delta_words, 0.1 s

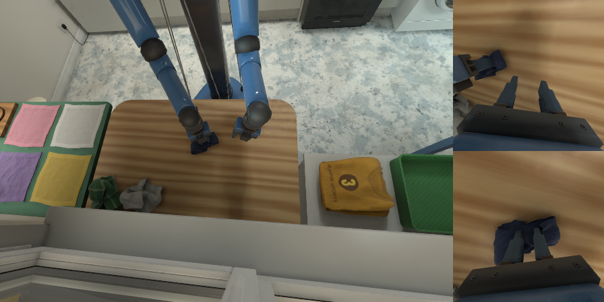R -208 867 350, 2 100 0, 94 -2 33, 24. L -36 788 329, -31 95 7, 93 31 -20, 44. Base. Camera 1028, -11 94 32, 99 12 0

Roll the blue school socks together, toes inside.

R right 2 down 4 away 1 tipnear 1 tipleft 3 open 6 L near 1 tipaway 0 B500500500
